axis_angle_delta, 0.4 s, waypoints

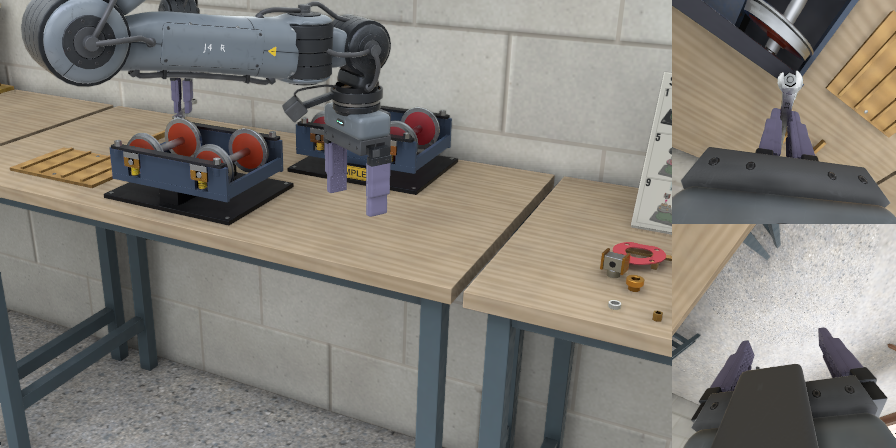R 160 -246 210, 0 0 -100, 0 -100 0, 94. L 232 597 131, -3 -1 -100, -82 57 2, 13. Base. Camera -439 -1191 638, 47 79 -39, 86 -52 0

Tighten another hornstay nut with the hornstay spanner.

right position: 0.0 0.0 0.0
left position: 1.3 -1.1 0.0; rotation: 0.00 0.00 -1.00 18.0; gripper: 0.6
base: 0.0 0.0 0.0
